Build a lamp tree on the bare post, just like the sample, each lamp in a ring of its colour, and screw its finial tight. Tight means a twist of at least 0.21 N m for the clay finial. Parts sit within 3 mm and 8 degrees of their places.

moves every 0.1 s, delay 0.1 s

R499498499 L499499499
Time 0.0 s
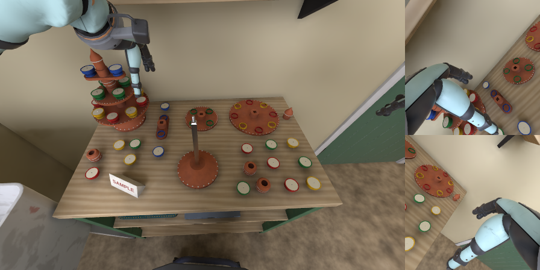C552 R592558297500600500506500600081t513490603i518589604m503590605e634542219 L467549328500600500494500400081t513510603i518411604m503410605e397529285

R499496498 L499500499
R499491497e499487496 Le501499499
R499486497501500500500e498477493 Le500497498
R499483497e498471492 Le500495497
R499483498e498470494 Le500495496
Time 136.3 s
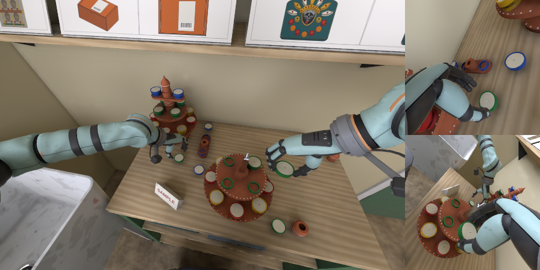C548 R542575292501600500410501543031t513517604i518561605m503562606e623520247 L475619335500600500426500433043t513489604i517433605m503433605e393564286

R456505499501501501500
R462519503501505501500
R469530506500508501500
R479530506500510501500
R488524505501510501500e484508521
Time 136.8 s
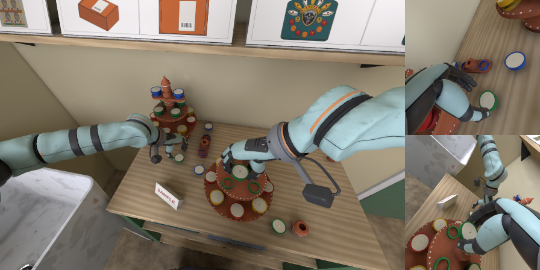C548 R518580293501600499412501547031t513517604i518561605m503562606e608516270 L475619335500600500426500433043t513489604i517433605m503433605e393564286

R495514502501506501500
hold
hold
hold
hold
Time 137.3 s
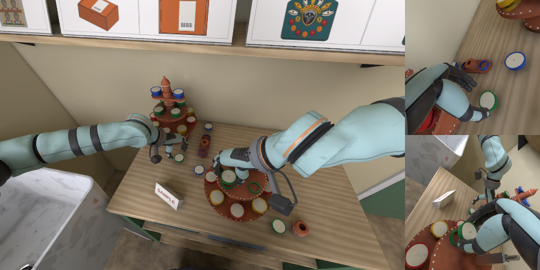C548 R514587294500600500416500555031t513517604i518561605m503562606e603518275 L475619335500600500426500433043t513489604i517433605m503433605e393564286

hold
R501499499
hold
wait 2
R500503498
R500506497
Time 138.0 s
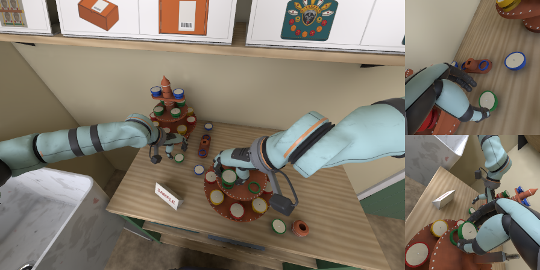C548 R514587294500600500416500555031t513517604i518561605m503562606e603519275 L475619335500600500426500433043t513489604i517433605m503433605e393564286

R501507498
R501506499
R500504499
R500503499
hold
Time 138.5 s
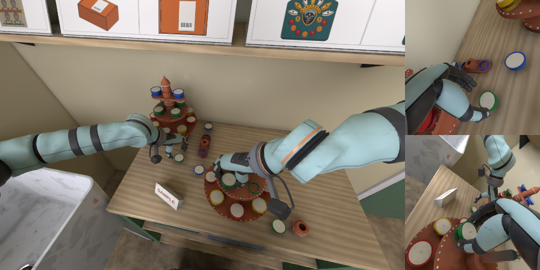C548 R514591294500600500416500555031t513517604i518561605m503562606e603521277 L475619335500600500426500433043t513489604i517433605m503433605e393564286

R500500498500501500500
R500499498
hold
Rt501509499i499495499m501496499
Rt500503500i500498500m500499500
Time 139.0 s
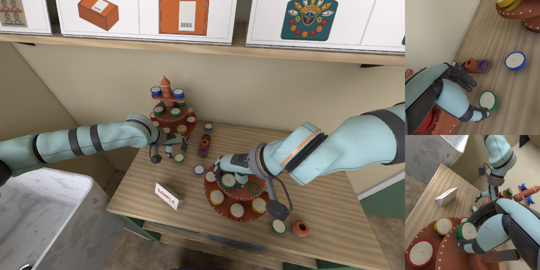C548 R514592294500600500417500556031t513517604i518561605m503562606e603522277 L475619335500600500426500433043t513489604i517433605m503433605e393564286

Rt500499500i500501500m500501500
R500499499m500502500
Rt500499500i500502500m500502500
Rt500498500i500503500m500503500
Rt500494500i500506500m500506500
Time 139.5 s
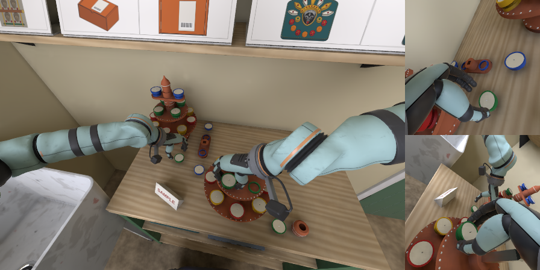C548 R514592294500600500417500556035t513515605i518563606m503563606e603522277 L475619335500600500426500433043t513489604i517433605m503433605e393564286

Rt500495500m500504500
Rt500497500i500503500
hold
R501497500m500500499
R505486503500502501500
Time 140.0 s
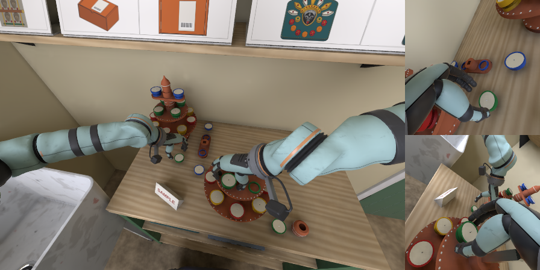C548 R514592294500600500417500556045t512511605i518568606m503568606e603522277 L475619335500600500426500433043t513489604i517433605m503433605e393564286

R511476508499504503500
R522474515499505504500
R533478522499505503500
R540491526499505502500
R542505527499504501500
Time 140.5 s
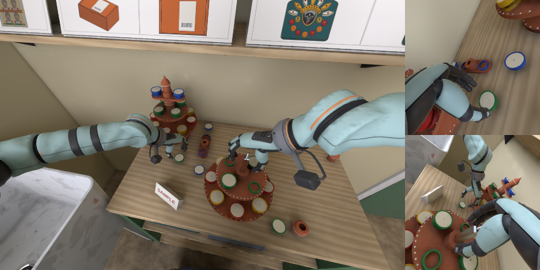C548 R524582301495600498421497561045t512510605i518568606m503568605e612518266 L475619335500600500426500433043t513489604i517433605m503433605e393564286

R542515525499504500500
R541520523500503499500
R540522522501503498500
R539522522501503498500
R540521522501504499500
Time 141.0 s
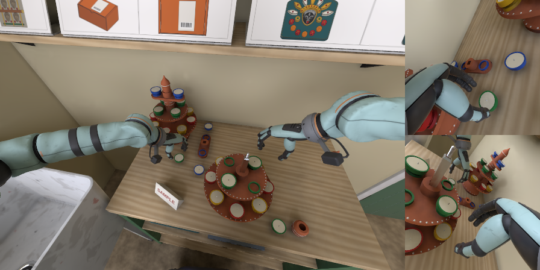C548 R549592316495600498426498567045t512510605i518568606m503568605e621526257 L475619335500600500426500433043t513489604i517433605m503433605e393564286

R542519522501505499500e504509497
R543517520501505499500
R544517518501504499500
R545517516501504499500
R546515515501504498500
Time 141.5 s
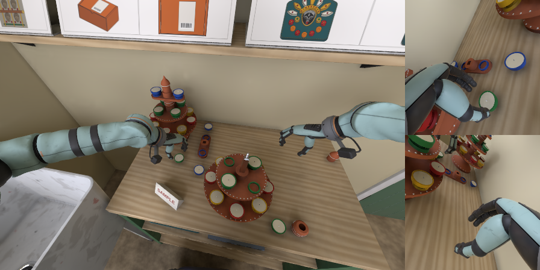C548 R573603328495600499431498573045t512510605i518568606m503568605e625532253 L475619335500600500426500433043t513489604i517433605m503433605e393564286

R547514512501504498500
R548513510502504498500
R549511508501503498500
R550508507501503499500e501509501
R550506504501503499500
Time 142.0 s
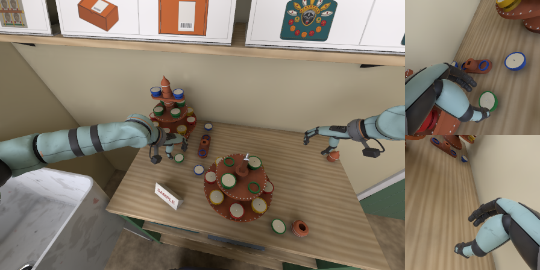C548 R600611335497600500436498577045t512510605i518568606m503568605e627539251 L475619335500600500426500433043t513489604i517433605m503433605e393564286

R549504501500503498500
R542502500e501515502
R533502499500502498500e501515501
R520502499500502498500e500511502
R508501499e500509502
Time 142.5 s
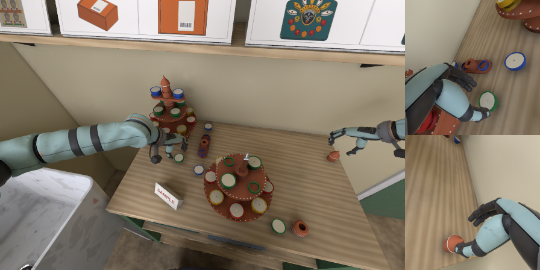C548 R623614335499600500440499580045t512510605i518568606m503568605e628545250 L475619335500600500426500433043t513489604i517433605m503433605e393564286

R502500499
hold
hold
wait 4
R498497499
hold
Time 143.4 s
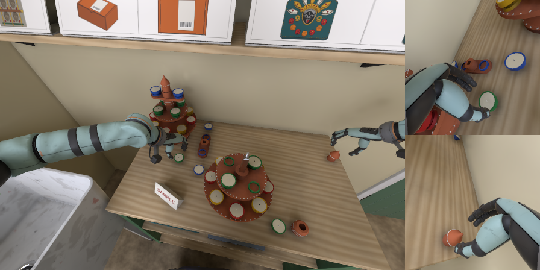C548 R624614335500600500440500580045t512510605i518568606m503568605e628546250 L475619335500600500426500433043t513489604i517433605m503433605e393564286

hold
hold
L499509499t500502500i500498500m500498500
L500519500
L500519500
